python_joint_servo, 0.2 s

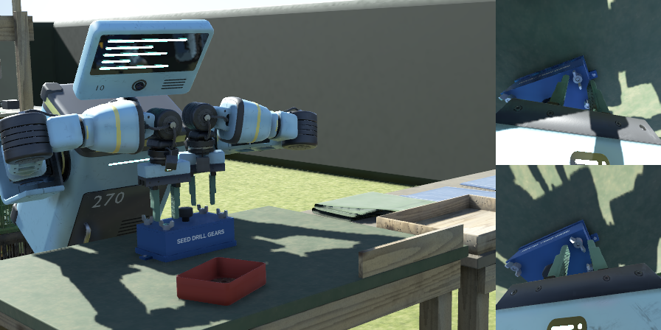R joints 141 30 -92 116 108 -89 97, 417 -87 105, -1 1 -100, -19 -98 -1, 35. L joints 129 27 -76 129 105 -100 -109, 343 79 104, 0 1 -100, 54 84 1, 36. Torso joints 319. Base. Camera 1896 -1136 490, -74 65 -15, 66 75 -2
right.servo_j([2.459, 0.524, -1.599, 2.027, 1.882, -1.562, 1.687])
right.gripper.move(0.035)
left.servo_j([2.253, 0.474, -1.322, 2.250, 1.834, -1.745, -1.902])
left.gripper.move(0.036)
torso.move(0.319)
base.move(0.000, 0.000, 0.000)

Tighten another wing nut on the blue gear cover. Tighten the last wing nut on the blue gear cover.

right.servo_j([2.509, 0.554, -1.546, 2.020, 1.956, -1.623, 1.592])
right.gripper.move(0.075)
left.servo_j([2.356, 0.509, -1.314, 2.221, 1.939, -1.744, -1.876])
left.gripper.move(0.076)
